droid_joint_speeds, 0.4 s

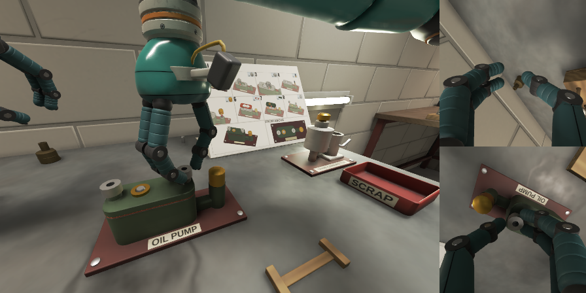R joints 96 27 -65 103 -95 98 135, 382 44 914, -3 0 -100, -76 65 2, 18, tips 0 -18 145, 12 18 147, -12 17 147. L joints 80 98 -60 138 -115 72 -129, 460 318 984, 55 9 -83, -80 32 -50, 23, tips 0 21 145, 12 -20 147, -12 -19 146. Torso joints 446. Base. Camera 198 -1 1022, 92 -1 -39, -2 -100 0

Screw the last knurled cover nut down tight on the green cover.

[0.05, 0.02, -0.06, 0.00, 0.03, -0.08, -2.21, 0.83, 0.000, -0.003, 0.000, 0.000, 0.003, 0.000, 0.000, 0.003, 0.000, 0.00, 0.00, 0.00, 0.00, 0.00, 0.00, 0.00, 0.82, 0.000, 0.000, 0.000, 0.000, 0.000, 0.000, 0.000, 0.000, 0.000, 0.000, 0.000, 0.000, 0.000]
